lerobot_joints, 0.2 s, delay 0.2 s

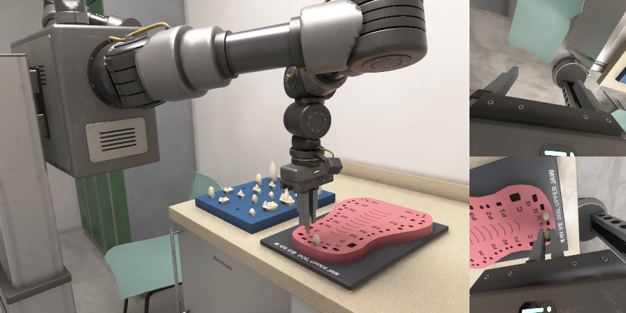R joints 108 64 -122 137 -73 -7 73, 345 -388 87, 0 0 -100, -100 6 0, 11. L joints -23 130 19 118 -63 28 140, 413 456 269, 0 0 -100, 0 -100 0, 110. Torso joints 811. Base. Camera -233 -853 400, 62 75 -23, 76 -65 -5
{"right_j1.pos": 107.5, "right_j2.pos": 64.3, "right_j3.pos": -122.3, "right_j4.pos": 136.6, "right_j5.pos": -73.3, "right_j6.pos": -6.6, "right_j7.pos": 72.9, "right_grip.pos": 10, "left_j1.pos": -22.6, "left_j2.pos": 130.2, "left_j3.pos": 19.0, "left_j4.pos": 118.1, "left_j5.pos": -63.2, "left_j6.pos": 27.6, "left_j7.pos": 139.5, "left_grip.pos": 100, "t1.pos": 810.7, "forward.pos": 0.0, "left.pos": 0.0, "turn_left.pos": 0.0}

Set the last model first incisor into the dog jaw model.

{"right_j1.pos": 106.1, "right_j2.pos": 65.8, "right_j3.pos": -122.8, "right_j4.pos": 135.8, "right_j5.pos": -72.8, "right_j6.pos": -8.3, "right_j7.pos": 70.6, "right_grip.pos": 0, "left_j1.pos": -22.6, "left_j2.pos": 130.3, "left_j3.pos": 19.0, "left_j4.pos": 118.2, "left_j5.pos": -63.2, "left_j6.pos": 27.5, "left_j7.pos": 139.6, "left_grip.pos": 100, "t1.pos": 810.7, "forward.pos": 0.0, "left.pos": 0.0, "turn_left.pos": 0.0}
